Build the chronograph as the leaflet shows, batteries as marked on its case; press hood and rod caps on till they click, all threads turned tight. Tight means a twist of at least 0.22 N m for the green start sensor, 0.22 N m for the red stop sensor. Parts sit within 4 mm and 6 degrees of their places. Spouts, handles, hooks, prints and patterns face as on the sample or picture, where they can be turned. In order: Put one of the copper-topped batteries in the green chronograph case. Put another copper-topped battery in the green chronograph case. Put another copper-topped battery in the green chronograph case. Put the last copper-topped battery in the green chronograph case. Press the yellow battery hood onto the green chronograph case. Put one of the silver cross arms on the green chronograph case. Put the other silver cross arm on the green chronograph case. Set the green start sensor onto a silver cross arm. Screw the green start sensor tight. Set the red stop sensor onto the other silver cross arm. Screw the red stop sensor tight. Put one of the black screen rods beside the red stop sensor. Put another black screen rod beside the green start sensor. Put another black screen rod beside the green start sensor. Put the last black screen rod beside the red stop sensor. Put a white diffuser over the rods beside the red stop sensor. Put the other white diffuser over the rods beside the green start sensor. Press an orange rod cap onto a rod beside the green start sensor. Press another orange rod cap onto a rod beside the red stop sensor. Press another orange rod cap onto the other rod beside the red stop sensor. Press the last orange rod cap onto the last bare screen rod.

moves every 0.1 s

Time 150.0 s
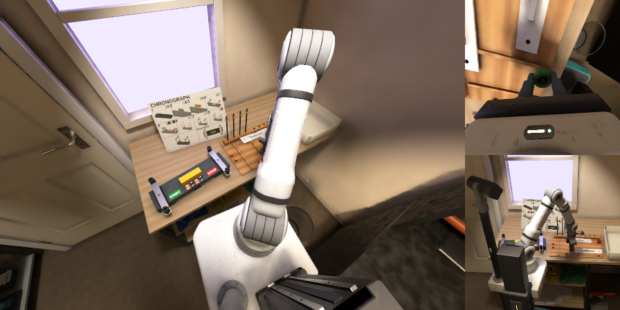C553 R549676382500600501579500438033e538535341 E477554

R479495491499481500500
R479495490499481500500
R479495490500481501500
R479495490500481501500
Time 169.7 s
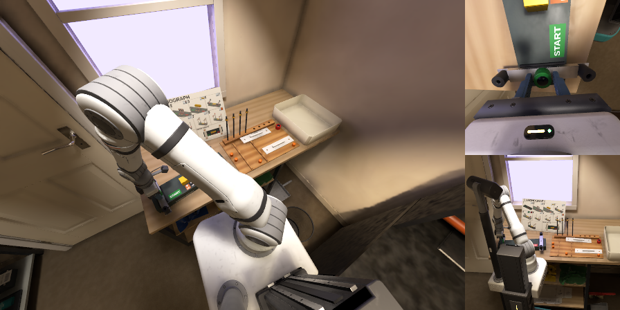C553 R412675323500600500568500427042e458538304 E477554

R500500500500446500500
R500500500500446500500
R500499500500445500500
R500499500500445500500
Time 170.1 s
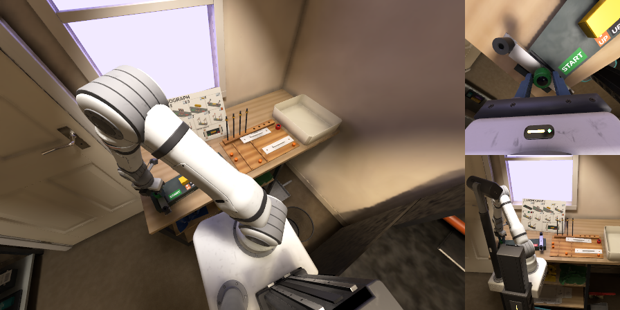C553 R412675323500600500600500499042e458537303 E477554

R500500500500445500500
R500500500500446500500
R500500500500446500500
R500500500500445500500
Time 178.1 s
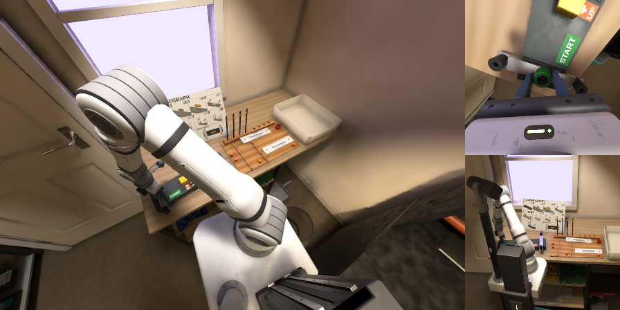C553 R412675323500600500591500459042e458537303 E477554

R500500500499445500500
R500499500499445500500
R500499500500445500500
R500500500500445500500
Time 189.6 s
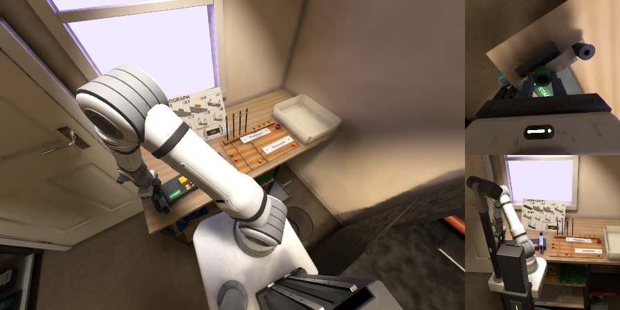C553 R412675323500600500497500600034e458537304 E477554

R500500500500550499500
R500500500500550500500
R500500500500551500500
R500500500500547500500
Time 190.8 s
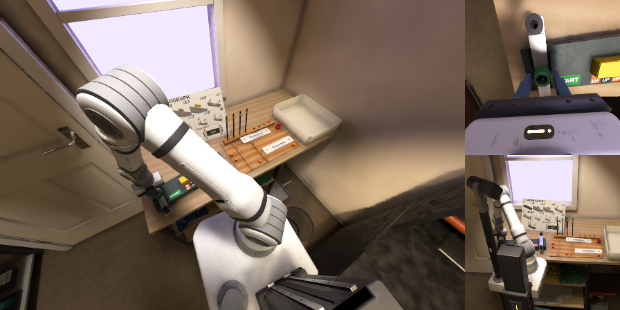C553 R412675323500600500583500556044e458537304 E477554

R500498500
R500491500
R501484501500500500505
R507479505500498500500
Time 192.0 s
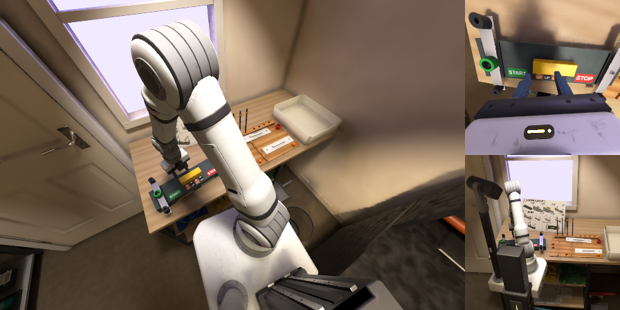C553 R442662345499600500568501574049e481526312 E477554

R544496534500490499500
R544498534501490499500
R544501534501491500500
R543503533500491500500
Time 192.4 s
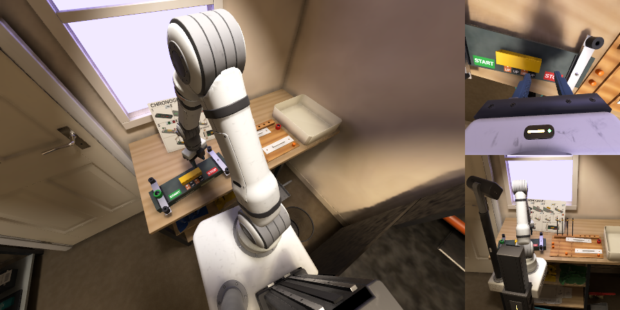C553 R459661358499600500557500582049e491524318 E477554

R543505533500490499500
R543505534501490499500
R544505534501490499500
R544505534501490499500
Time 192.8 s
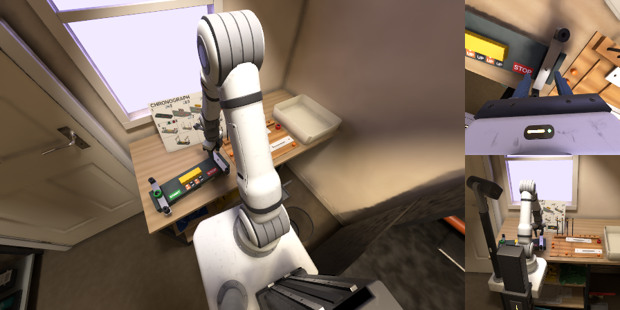C553 R480663374500600500543500590049e500526327 E477554

R543506534500490500500
R543505535500490500500
R544505534500490499500
R543505533501490499500
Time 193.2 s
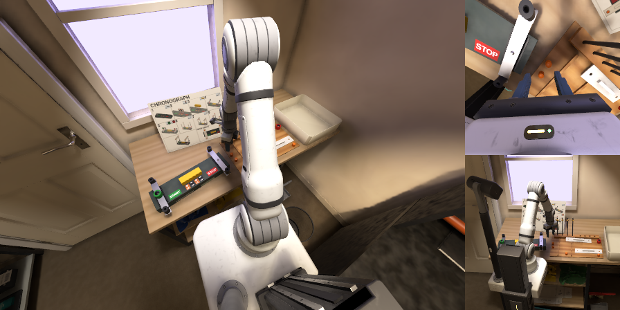C553 R499665388500600499529501596049e509530336 E477554

R543505533501490500500
R543505534500490500500
R544505534500491499500
R543505533501491499500
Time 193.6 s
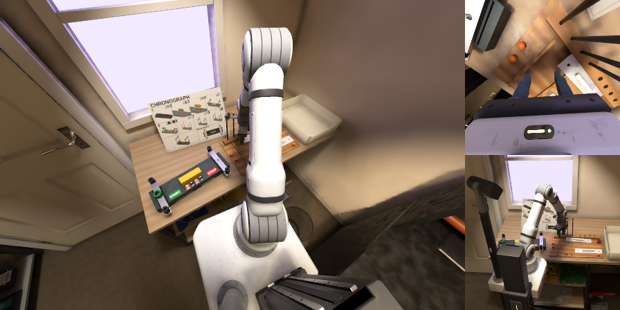C553 R518667402500600499515501599049e519536344 E477554

R543505533501490500500
R543505533500490500500
R544505534500490499500
R543505534501490499500
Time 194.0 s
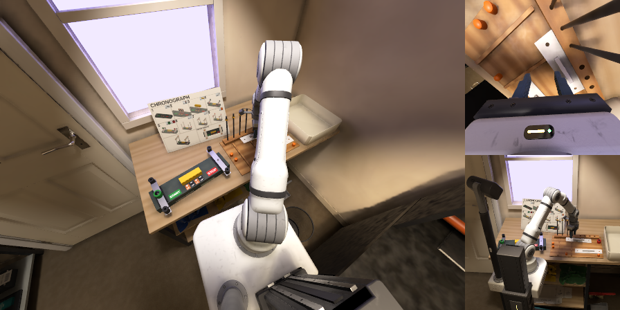C553 R535669415499600499502501600049e529544352 E477554

R543505533501491500500
R543505533501491500500
R544505533501490500500
R544505533500490500500
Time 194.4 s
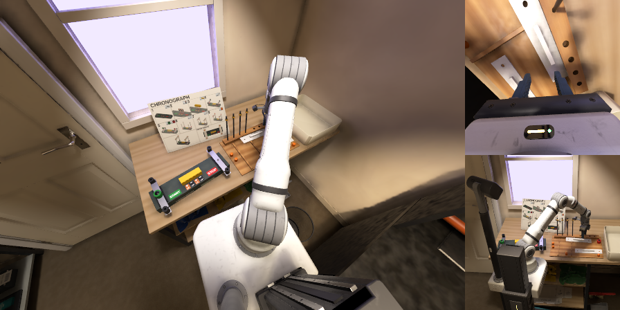C553 R554671429500600500487500599049e539556359 E477554

R543505533500490499500
R542505533501491499500
R540506531501491500500
R532508524501493500500
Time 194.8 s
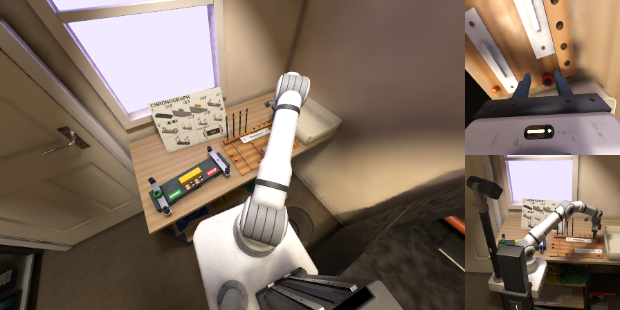C553 R572673443500600500473500596049e549572366 E477554

R522510517501495500500
R511510510
R504510504500499499500
R501507501
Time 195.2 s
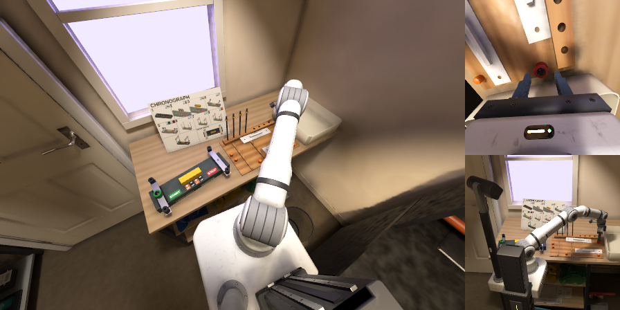C553 R581678449500600500467500594049e552582369 E477554

R500504500
R500501500
hold
hold
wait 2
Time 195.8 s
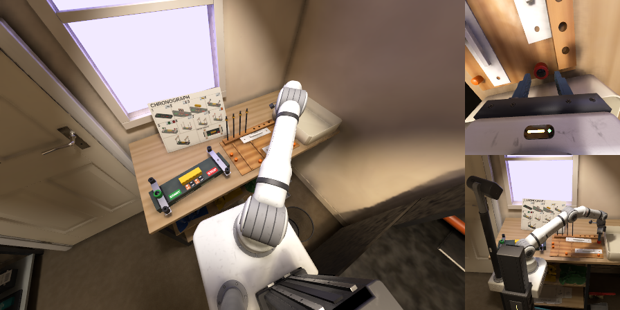C553 R581680449500600500467500594049e552583369 E477554

R500505499
R501511498500501500500
R501515498
R501516499
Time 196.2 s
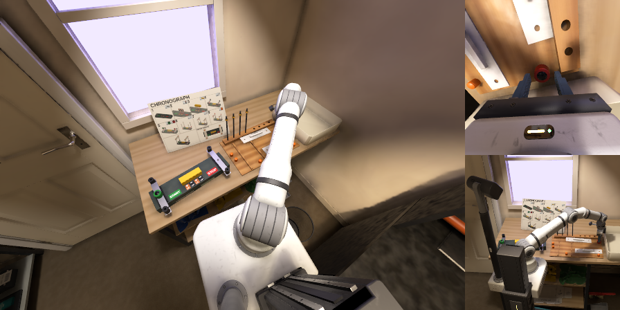C553 R581684449500600500467500595049e552585370 E477554

R500514499
R500511499
R500505500
hold
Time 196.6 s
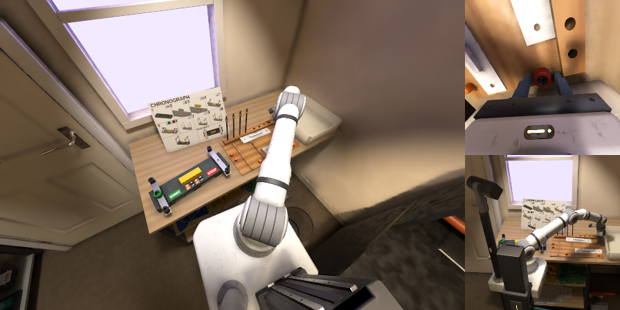C553 R581688449500600500467500595049e553588370 E477554

R500500500
R500500499500500501460
R500500500500500501460
R500500500500500500460
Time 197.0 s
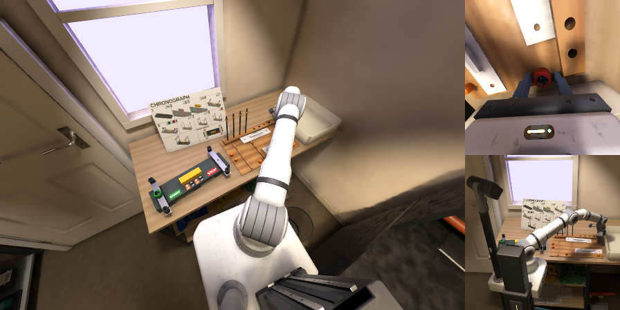C553 R581688449499600500467500595044e553588370 E477554

R500500500
R500499500500500500461
hold
R500498500
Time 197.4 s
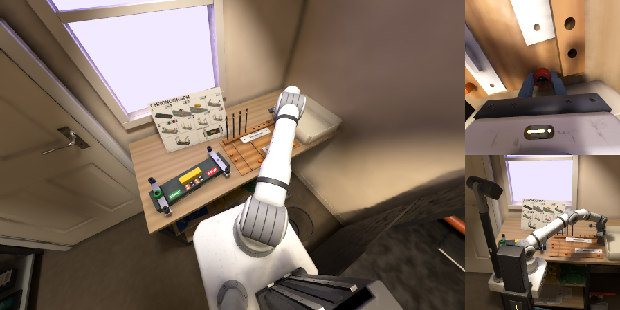C553 R581688449499600500467500595034e553588370 E477554

R500492500
R499483499
R495475495
R489472491
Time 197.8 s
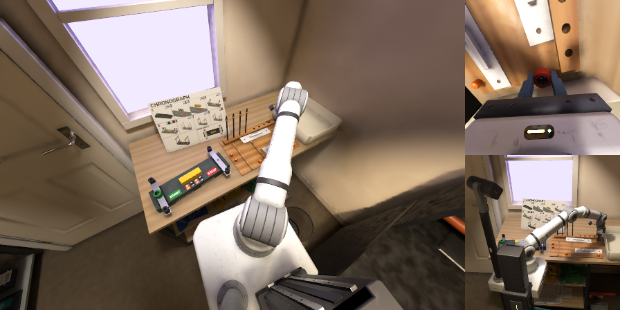C553 R580680447500600500467500595034e552583369 E477554

R476479482500499500500
R465487473
R459491468500499500500
R457492467500498500500
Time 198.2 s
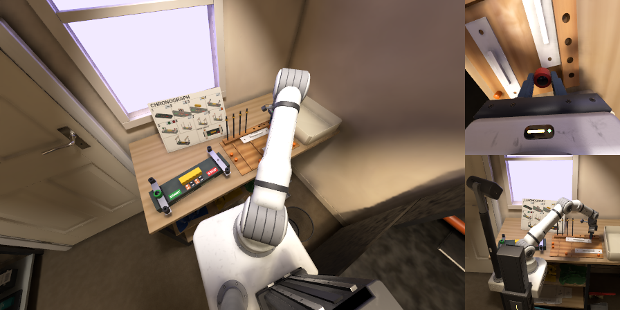C553 R567675438500600501466499594034e545565364 E477554

R457493466
R457493466499498500500
R456492467
R456492467500498501500
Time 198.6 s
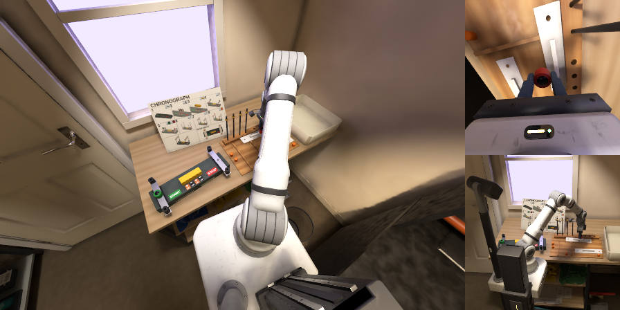C553 R545672422500600501463500593034e535550357 E477554

R457492467
R458492466499499500500
R457492467499498500500
R457492467
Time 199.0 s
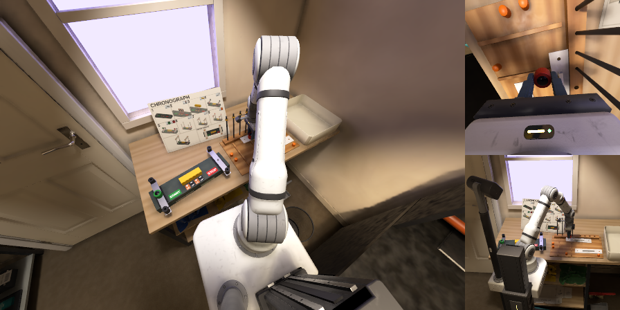C553 R527669408500600501461499592034e525540348 E477554

R457492467500498501500
R457493467
R457493467499498500500
R457492467
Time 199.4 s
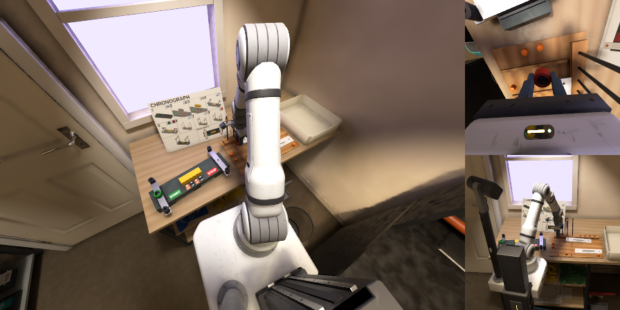C553 R508666394500600500459500591033e515533340 E477554

R457492466500499500500
R457493467500498501500
R458493468
R460494470
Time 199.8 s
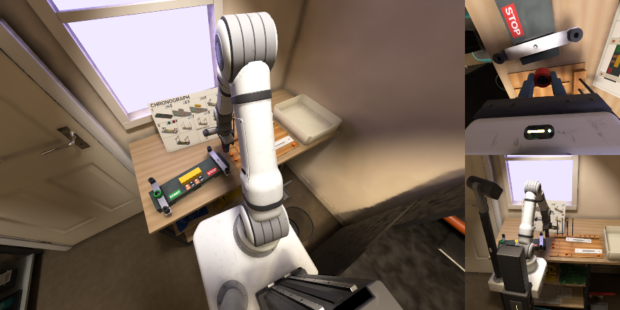C553 R491663381500600501457499590033e506527331 E477554

R468499475500499500500
R478505483
R488509491
R496510497
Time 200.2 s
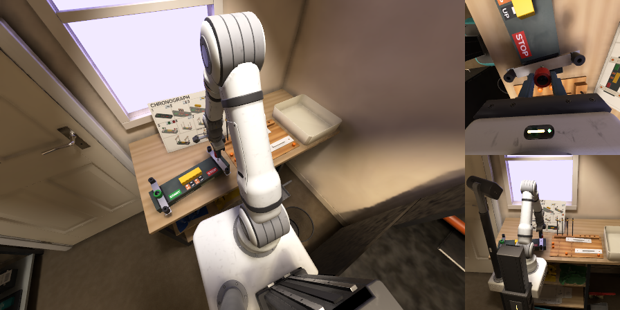C553 R481665373500600501456499590033e500527328 E477554

R499507500
R500504500
hold
hold
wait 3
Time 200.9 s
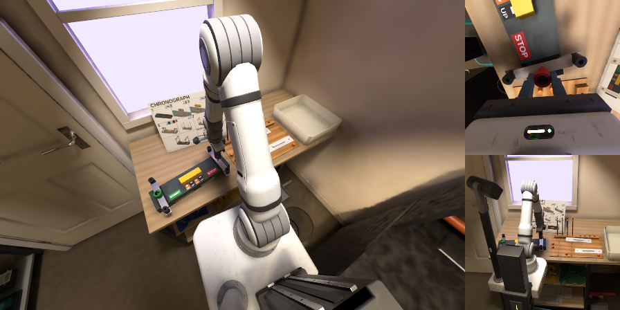C553 R481667373500600501456499590033e499528329 E477554

R500506500
R500512499499499500500
R500515499
R500513500
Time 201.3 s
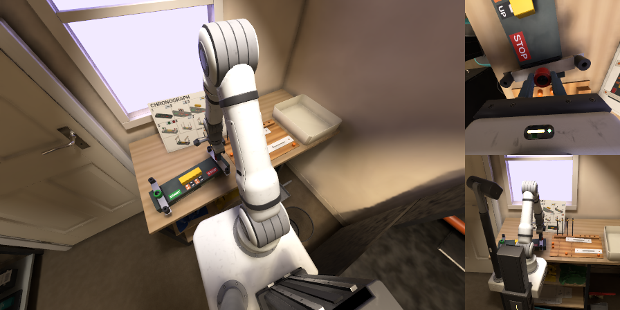C553 R481671373500600500455500589033e498530332 E477554

R501510500
R500508500
R500505499
R501503500
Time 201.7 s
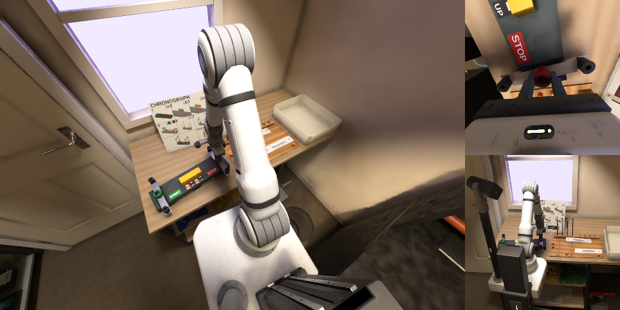C553 R481674373499600500455500589033e497532335 E477554

hold
hold
R501503500500523499500
R501503500500546499500
R501503500500555499500
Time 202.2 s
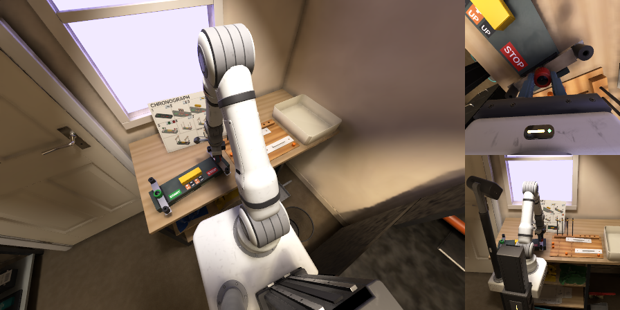C553 R480674373499600500486500599033e497532335 E477554

R501503500500555499500
R501503500500555499500
R501503500500556499500
R501502499499556499500
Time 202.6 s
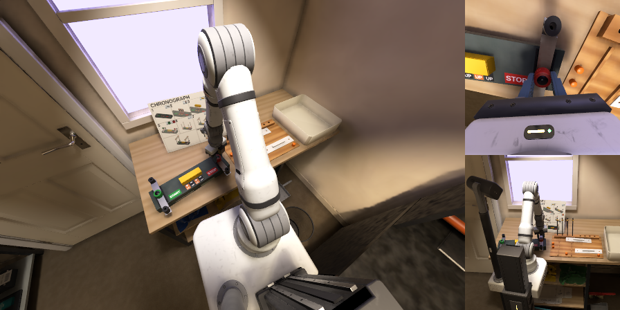C553 R481674373499600501570500571033e497532335 E477554

R501502499499556499500
R500502499499556499500
R500502499499555500500
R500502499499555500500
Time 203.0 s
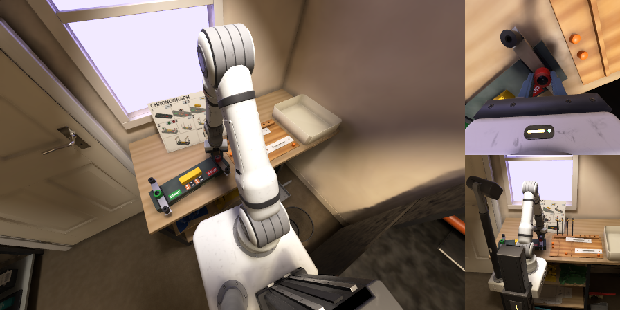C553 R481674373500600501600500497033e497532335 E477554

R500502499499556500500
R500502499499556500500
R500502499499556500500
R499502499499556500500
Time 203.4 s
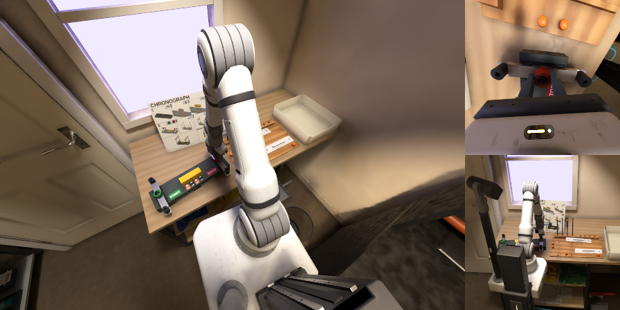C553 R481674373500600501566500425033e496532335 E477554

R499502499499556500500
R499502499499555501500
R499502499500555501500
R499502500500556501500
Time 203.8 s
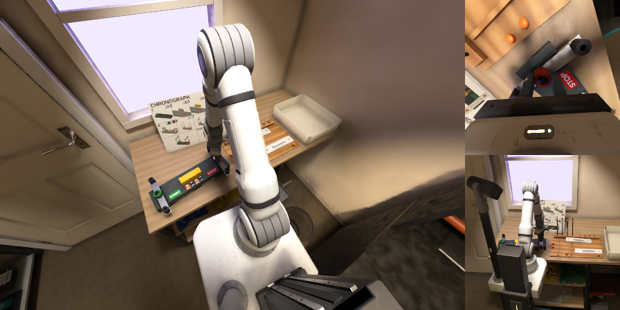C553 R481674373500600500491500400033e496532335 E477554

R499502500500556501500
R499502500500556501500
R499502500500552501500
R499502500500533500500
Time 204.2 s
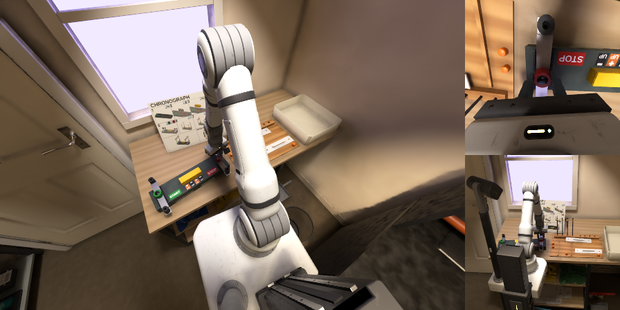C553 R481674373500600500429500430033e496532335 E477554

hold
hold
hold
R499502501500501501510
R499502501500501501509
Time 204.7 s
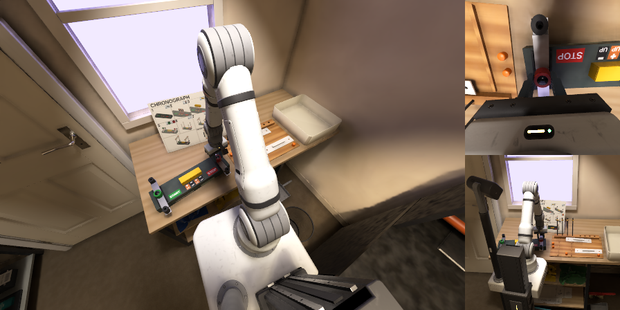C553 R481674373500600500421500438035e496532335 E477554

R499502500500500500500
hold
R500499499500488500500
R500499500500466500500
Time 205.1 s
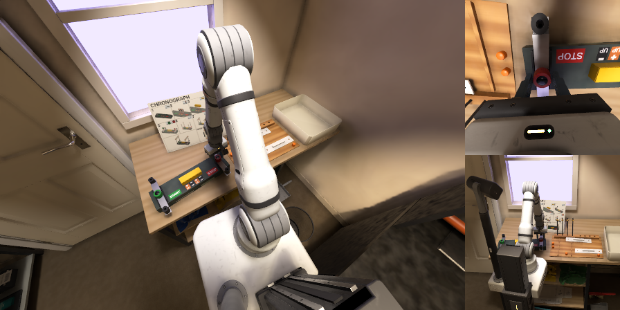C553 R481675373500600500423500437042e496532335 E477554

R500500500500451500500
R500500500500446501500
R501500500500445501500
R501500500500445500500
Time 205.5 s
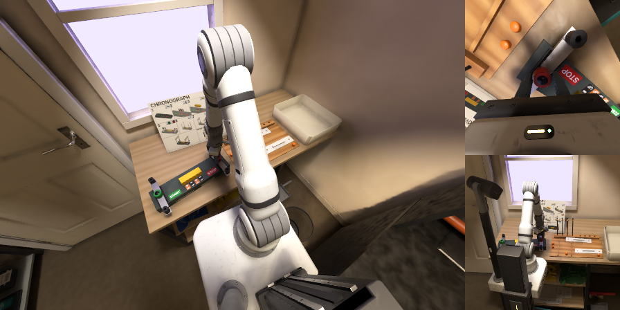C553 R481675373500600500483500401042e497532335 E477554

R500500500500446500500
R499499500500446500500
R500499500500445500500
R500500500500445500500
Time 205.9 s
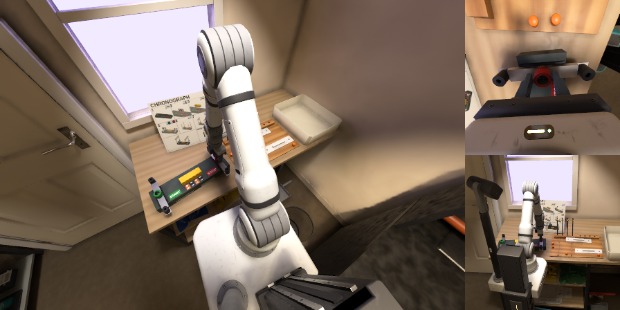C553 R481674373500600500568500427042e496532335 E477554

R500500500500446500500
R500500500500446500500
R500500500500445500500
R500500500500445500500
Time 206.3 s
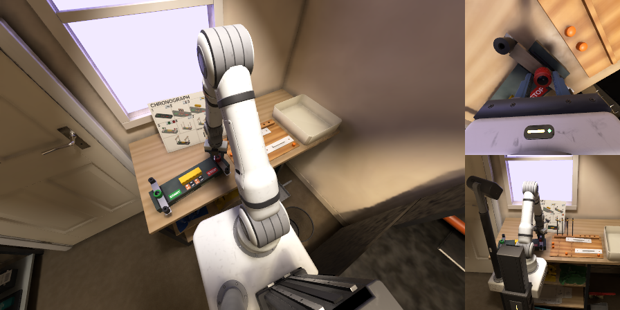C553 R481674373500600500600500499042e496532335 E477554

R500500500500445500500
R500500500500445500500
R500500500500446500500
R500500500500446500500
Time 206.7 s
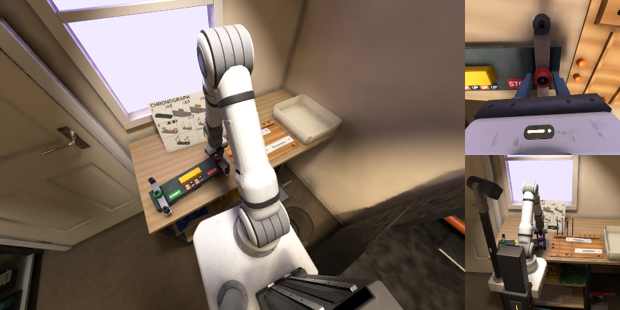C553 R481675373500600500570500572042e496532335 E477554

R501500500500445500500
R501499500500445500500
R500499500500446500500
R500500500500446500500
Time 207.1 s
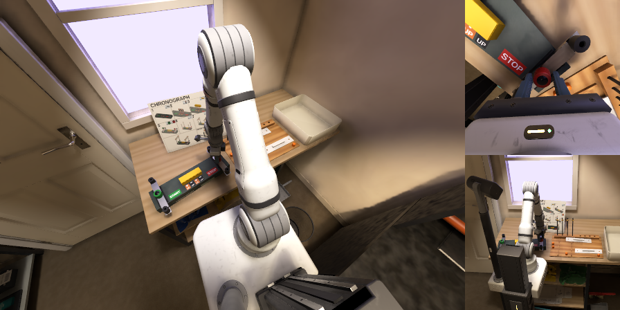C553 R481674373500600500496500600042e496532335 E477554

R500500499500445500500
R500500500500445500500
R500500500500445500500
R500500500500445500500
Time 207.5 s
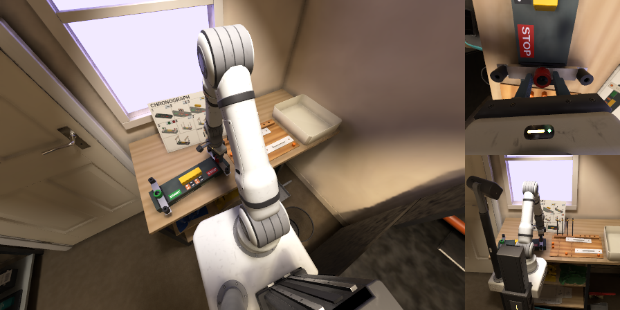C553 R481674373500600500424500565042e496532335 E477554

R500500500500446500500
R500500500500446500500
R500500500500457500500
R500500500500479500500
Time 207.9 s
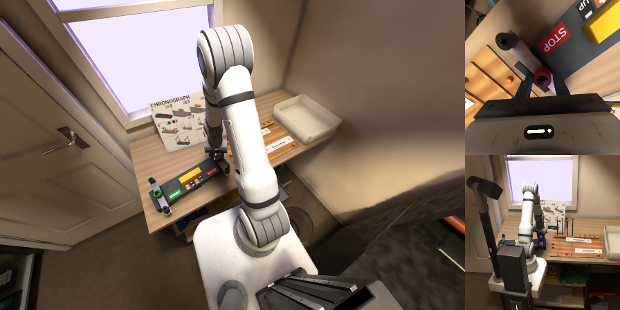C553 R481675373500600500400500502042e496533335 E477554

hold
hold
R500499499500500500460
R500499499500500500460
R500500500500500500460
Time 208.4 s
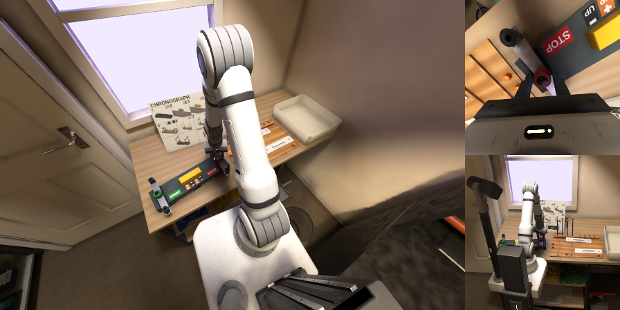C553 R481674373500600500400500491041e496532335 E477554

hold
R500500500500500500466
hold
R500500500500512500500
